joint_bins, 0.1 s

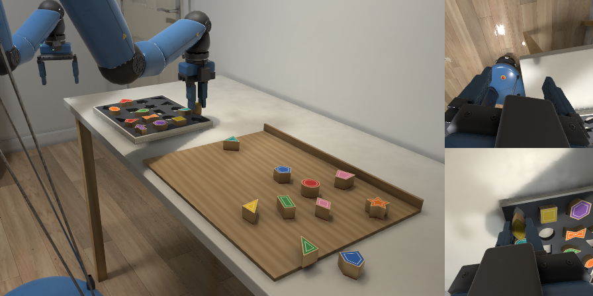R joints -19 23 81 0 -104 117, 542 -52 69, 0 0 -100, -99 13 0, 25. L joints 40 2 109 0 -111 20, 355 447 68, 0 0 -100, 87 -50 0, 94. Torso joints 710. Base. Camera -227 -974 462, 63 66 -41, 73 -68 2

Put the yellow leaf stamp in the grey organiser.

128 128 128 128 128 128 61 128 128 128 128 128 128 255 128 128 128 128
